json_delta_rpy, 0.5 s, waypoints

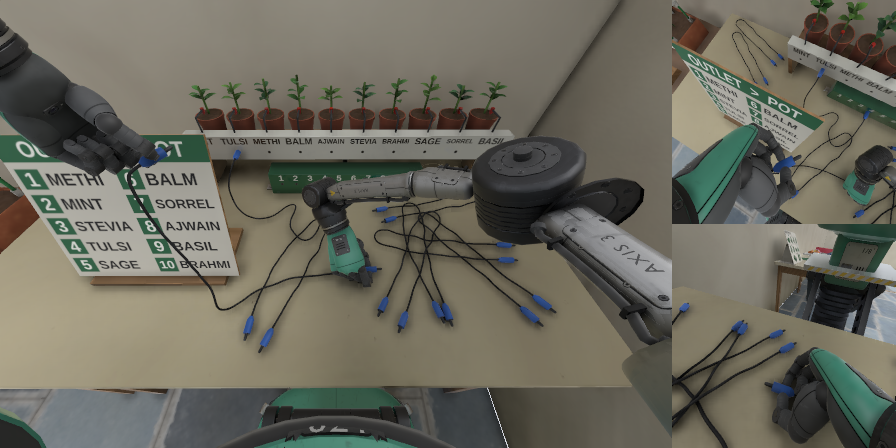R 399 -78 -3, 3 -48 -88, -100 -4 -1, 2, tips 18 34 106, 18 57 108, 6 43 67, -10 40 59, -21 40 54. L 398 241 302, -10 -65 -75, -46 -63 62, 1, tips 19 -36 107, 19 -60 107, 7 -45 62, -10 -44 56, -23 -42 51. Base. Head 0 43. Camera 136 0 490, 64 0 -77, 0 -100 0

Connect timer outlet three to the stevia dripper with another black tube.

{"right": {"position": {"x": 0.0, "y": 0.0, "z": 6.0}, "rotation": {"roll": -0.2, "pitch": 0.1, "yaw": 0.2}, "grip": 0.00, "thumb": {"thumb_x": 0.6, "thumb_y": 4.8, "thumb_z": -2.3}, "index": {"index_x": 0.9, "index_y": -6.6, "index_z": -3.9}, "middle": {"middle_x": 0.0, "middle_y": 1.0, "middle_z": -3.5}, "ring": {"ring_x": -0.9, "ring_y": 1.8, "ring_z": -3.3}, "little": {"little_x": -0.4, "little_y": 1.0, "little_z": -2.8}}, "left": {"position": {"x": -0.6, "y": 0.6, "z": 1.0}, "rotation": {"roll": 0.2, "pitch": -0.8, "yaw": 0.0}, "grip": 0.00, "thumb": {"thumb_x": 1.1, "thumb_y": -5.9, "thumb_z": -2.7}, "index": {"index_x": 0.7, "index_y": 4.2, "index_z": -2.1}, "middle": {"middle_x": 0.0, "middle_y": 0.0, "middle_z": 0.1}, "ring": {"ring_x": 0.3, "ring_y": 0.7, "ring_z": 0.2}, "little": {"little_x": 0.5, "little_y": 0.9, "little_z": 0.1}}, "head": {"pan": -0.8, "tilt": -0.6}}
